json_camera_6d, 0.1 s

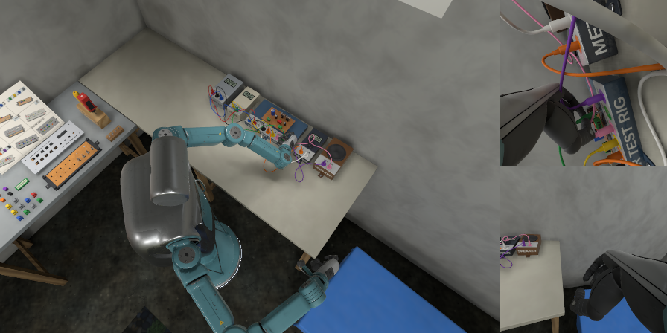R 273 355 1225, -11 -5 99, 96 -27 10, 9, tips 18 30 107, 18 64 108, 6 44 74. L 175 -172 1694, -39 -54 75, -87 47 -12, 0, tips 19 -35 106, 19 -56 108, 7 -45 62. Base. Camera 1527, -3 -44 -90
{"right": {"position": [0.273, 0.355, 1.225], "rotation": [-0.267, -0.961, -0.075, 0.957, -0.273, 0.097], "gripper": 0.009, "thumb": [0.018, 0.030, 0.107], "index": [0.018, 0.064, 0.108], "middle": [0.006, 0.044, 0.074]}, "left": {"position": [0.175, -0.172, 1.694], "rotation": [0.291, 0.698, 0.654, -0.872, 0.474, -0.118], "gripper": 0.000, "thumb": [0.019, -0.035, 0.106], "index": [0.019, -0.056, 0.108], "middle": [0.007, -0.045, 0.062]}, "base": [0.000, 0.000, 0.000]}

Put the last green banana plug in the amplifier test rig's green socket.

{"right": {"position": [0.273, 0.355, 1.225], "rotation": [-0.267, -0.961, -0.075, 0.957, -0.273, 0.097], "gripper": 0.009, "thumb": [0.017, 0.029, 0.106], "index": [0.018, 0.065, 0.107], "middle": [0.006, 0.044, 0.073]}, "left": {"position": [0.170, -0.167, 1.693], "rotation": [0.256, 0.700, 0.666, -0.881, 0.453, -0.137], "gripper": 0.000, "thumb": [0.019, -0.043, 0.102], "index": [0.020, -0.049, 0.104], "middle": [0.007, -0.045, 0.062]}, "base": [0.000, 0.000, 0.000]}
